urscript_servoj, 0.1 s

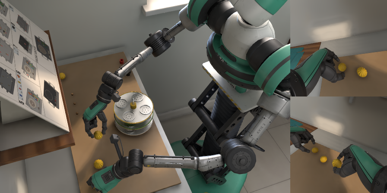R joints 33 25 -36 90 31 -59 47, 577 -79 114, 4 42 -91, 100 -8 1, 17, tips 15 25 124, 15 69 125, 6 44 69, -10 41 61, -22 40 55. L joints 45 20 -46 66 36 -47 47, 640 80 70, 5 -42 -91, -99 -13 0, 28, tips 15 -17 124, 15 -76 126, 7 -44 74, -10 -41 66, -22 -39 59. Torso joints 377. Base. Camera 718 610 1152, -29 -57 -77, -89 45 0
servoj([0.5806, 0.4309, -0.6240, 1.5669, 0.5418, -1.0337, 0.8166]) # right
rq_move(211) # right
set_thumb([0.015, 0.025, 0.124]) # right
set_index([0.015, 0.069, 0.125]) # right
set_middle([0.006, 0.044, 0.069]) # right
set_ring([-0.010, 0.041, 0.061]) # right
set_little([-0.022, 0.040, 0.055]) # right
servoj([0.7880, 0.3498, -0.8060, 1.1490, 0.6259, -0.8155, 0.8157]) # left
rq_move(181) # left
set_thumb([0.015, -0.017, 0.124]) # left
set_index([0.015, -0.076, 0.126]) # left
set_middle([0.007, -0.044, 0.074]) # left
set_ring([-0.010, -0.041, 0.066]) # left
set_little([-0.022, -0.039, 0.059]) # left
set_torso([0.377])
set_base([0.000, 0.000, 0.0000])

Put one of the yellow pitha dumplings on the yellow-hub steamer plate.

servoj([0.5147, 0.6038, -0.5707, 1.7479, 0.7707, -1.0645, 0.6680]) # right
rq_move(249) # right
set_thumb([0.015, 0.029, 0.124]) # right
set_index([0.015, 0.065, 0.125]) # right
set_ring([-0.010, 0.041, 0.062]) # right
set_little([-0.021, 0.040, 0.055]) # right
servoj([0.7880, 0.3507, -0.8059, 1.1520, 0.6239, -0.8174, 0.8180]) # left
rq_move(180) # left
set_index([0.015, -0.077, 0.125]) # left
set_little([-0.021, -0.039, 0.058]) # left
